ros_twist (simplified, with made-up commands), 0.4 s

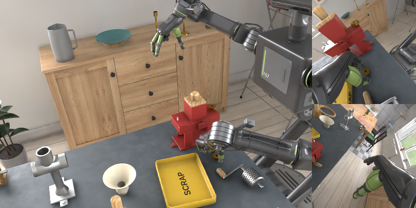R 466 -203 261, 0 -1 -100, 100 -1 0, 96, tips 15 -12 123, 24 105 124, 6 106 125, -10 40 66, -21 39 60. L 465 186 21, -17 -1 -99, 0 100 -1, 22, tips 15 -21 124, 15 -73 126, 7 -43 74, -9 -39 64, -21 -39 59. Base. Camera 870 861 779, -24 -79 -56, -93 35 -8

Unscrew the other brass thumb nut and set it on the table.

right_twist: {linear: {x: 0.000, y: 0.000, z: 0.000}, angular: {x: 0.00, y: 0.00, z: 0.00}}
right_gripper: {position: 0.096}
right_thumb: {thumb_x: 0.000, thumb_y: 0.000, thumb_z: 0.000}
right_index: {index_x: 0.000, index_y: 0.000, index_z: 0.000}
right_middle: {middle_x: 0.000, middle_y: 0.000, middle_z: 0.000}
right_ring: {ring_x: 0.000, ring_y: 0.000, ring_z: 0.000}
right_little: {little_x: 0.000, little_y: 0.000, little_z: 0.000}
left_twist: {linear: {x: -0.019, y: -0.002, z: 0.151}, angular: {x: 0.01, y: -0.11, z: 0.00}}
left_gripper: {position: 0.023}
left_thumb: {thumb_x: 0.000, thumb_y: 0.000, thumb_z: 0.000}
left_index: {index_x: 0.000, index_y: 0.000, index_z: 0.000}
left_middle: {middle_x: 0.000, middle_y: 0.000, middle_z: 0.000}
left_ring: {ring_x: -0.001, ring_y: -0.002, ring_z: 0.003}
left_little: {little_x: 0.000, little_y: 0.000, little_z: 0.000}
cmd_vel: {linear: {x: 0.000, y: 0.000}, angular: {z: 0.000}}
